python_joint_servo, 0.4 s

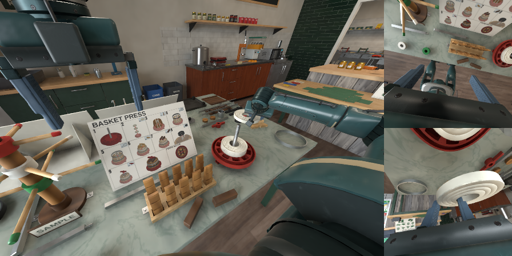R joints 75 92 -76 104 47 -77 -103, 434 -622 208, 36 -61 -71, 86 51 0, 42. L joints 136 11 -95 85 -45 99 -105, 352 -12 430, 0 0 -100, 0 -100 0, 110. Torso joints 403. Base. Camera 105 -45 529, 71 -42 -57, -51 -86 0
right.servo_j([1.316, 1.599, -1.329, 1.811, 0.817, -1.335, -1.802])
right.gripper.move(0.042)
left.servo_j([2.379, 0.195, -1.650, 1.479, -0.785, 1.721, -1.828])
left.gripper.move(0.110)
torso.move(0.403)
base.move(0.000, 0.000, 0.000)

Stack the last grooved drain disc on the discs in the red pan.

right.servo_j([1.355, 1.642, -1.229, 2.175, 0.874, -1.641, -1.638])
right.gripper.move(0.033)
left.servo_j([2.379, 0.195, -1.650, 1.480, -0.785, 1.720, -1.827])
